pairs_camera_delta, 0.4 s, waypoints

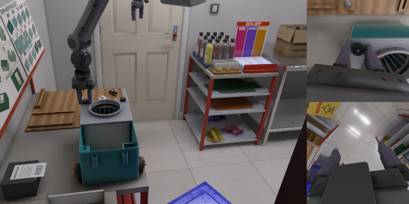R -120 -635 2006, -4 88 48, 48 -40 78, 94. L -319 -5 1251, -4 88 48, 100 3 3, 35. Base. Camera 795, 4 -88 -48

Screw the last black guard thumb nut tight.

L: position x=+0 y=-1 z=+0 rotation rx=+1.7 ry=-45.2 rz=-24.5 | base forward=+0 left=+0 turn_left=+0.0
